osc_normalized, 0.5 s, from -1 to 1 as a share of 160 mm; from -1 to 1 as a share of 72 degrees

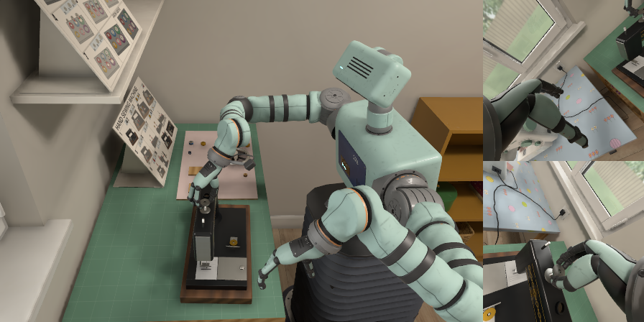R 540 34 260, 0 0 -100, 91 42 0, 22, tips 13 22 104, 20 56 105, 6 57 105. L 413 363 343, 0 0 -100, -100 0 0, 81, tips 13 10 103, 18 -89 104, 3 -90 105. Base. Camera 604 809 966, -16 -79 -59, -98 18 3

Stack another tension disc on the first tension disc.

[-0.002, 0.002, -0.056, 0.000, 0.000, 0.000, 0.55, 0.000, 0.000, 0.000, 0.000, 0.000, 0.000, 0.000, 0.000, 0.000, 0.000, 0.000, 0.000, 0.000, 0.000, 0.000, -1.00, 0.000, 0.000, 0.000, 0.000, 0.000, 0.000, 0.000, 0.000, 0.000, 0.000, 0.000, 0.000]
